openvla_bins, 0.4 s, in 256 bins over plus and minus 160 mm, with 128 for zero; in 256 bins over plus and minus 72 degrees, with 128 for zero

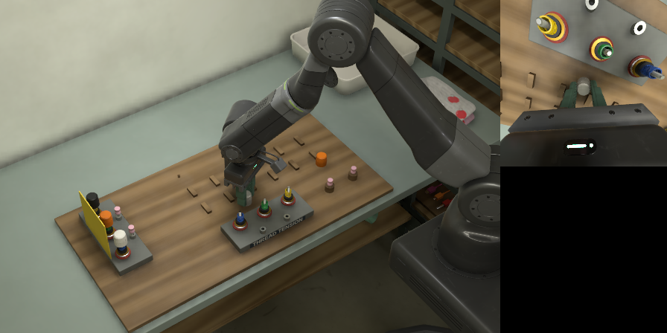R -10 67 1752, 1 71 70, -48 62 -62, 26. Base. Camera 2091, 0 -71 -70

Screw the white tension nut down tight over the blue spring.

127 109 94 128 116 116 51 128 128 128
